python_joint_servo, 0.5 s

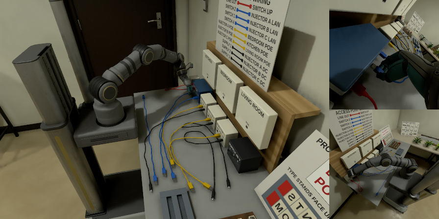R joints -35 64 8 56 -41 82 144, 520 234 794, 14 1 -99, 4 -100 0, 10, tips 13 27 105, 20 50 105, 5 50 106. Torso joints 497. Base. Camera 226 -839 1455, 10 81 -58, 98 -17 -7
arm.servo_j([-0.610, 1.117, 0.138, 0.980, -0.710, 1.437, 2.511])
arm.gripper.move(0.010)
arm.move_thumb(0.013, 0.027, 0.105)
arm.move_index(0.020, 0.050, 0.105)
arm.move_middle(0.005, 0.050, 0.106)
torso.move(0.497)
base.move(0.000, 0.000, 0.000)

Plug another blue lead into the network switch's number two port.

arm.servo_j([-0.607, 1.150, 0.135, 0.919, -0.710, 1.455, 2.486])
arm.gripper.move(0.000)
arm.move_thumb(0.014, 0.035, 0.103)
arm.move_index(0.019, 0.047, 0.104)
arm.move_middle(0.005, 0.045, 0.103)
